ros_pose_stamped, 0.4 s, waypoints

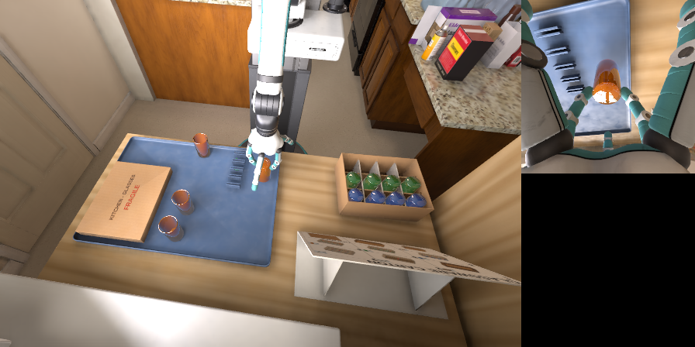R 503 4 912, -1 0 -100, 89 47 -1, 158, tips 0 -118 127, 111 -36 129, 16 25 153, -69 95 129, -31 -11 153. Base. Camera 986 47 1552, -56 -6 -83, -14 99 2
pose: {position: {x: 0.5026, y: 0.0043, z: 0.9123}, orientation: {x: -0.517, y: -0.856, z: 0.005, w: 0.006}}
gripper: {position: 0.1581}
thumb: {thumb_x: 0.0000, thumb_y: -0.1184, thumb_z: 0.1269}
index: {index_x: 0.1115, index_y: -0.0360, index_z: 0.1295}
middle: {middle_x: 0.0159, middle_y: 0.0248, middle_z: 0.1534}
ring: {ring_x: -0.0690, ring_y: 0.0947, ring_z: 0.1293}
little: {little_x: -0.0311, little_y: -0.0112, little_z: 0.1532}
base: {forward: 0.0000, left: 0.0000, turn_left: 0.000}

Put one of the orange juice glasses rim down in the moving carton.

pose: {position: {x: 0.4960, y: 0.0443, z: 0.9746}, orientation: {x: -0.488, y: -0.873, z: 0.003, w: 0.009}}
gripper: {position: 0.1573}
thumb: {thumb_x: 0.0000, thumb_y: -0.1185, thumb_z: 0.1268}
index: {index_x: 0.1114, index_y: -0.0360, index_z: 0.1295}
middle: {middle_x: 0.0117, middle_y: 0.0211, middle_z: 0.1519}
ring: {ring_x: -0.0694, ring_y: 0.0951, ring_z: 0.1288}
little: {little_x: -0.0265, little_y: -0.0082, little_z: 0.1519}
